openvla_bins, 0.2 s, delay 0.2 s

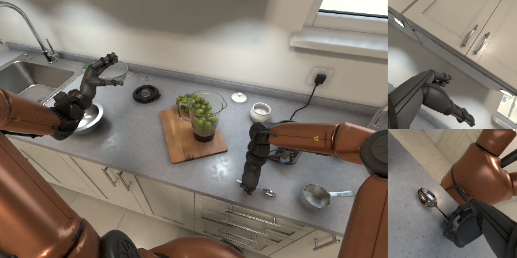R 196 204 688, 5 57 82, -39 77 -51, 0, tips 15 30 90, 16 44 91, 6 37 58, -8 35 51. L -224 -172 558, 94 -32 10, 34 89 -32, 81, tips 13 10 103, 18 -89 104, 3 -89 105, -11 -90 102. Camera 659, 0 -66 -76

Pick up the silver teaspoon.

128 128 128 128 128 128 0 128 126 129 128 129 129 128 128 128 128 128 128 128 128 128 128 128 128 255 128 128 128 128 128 128 128 128 128 128 128 128
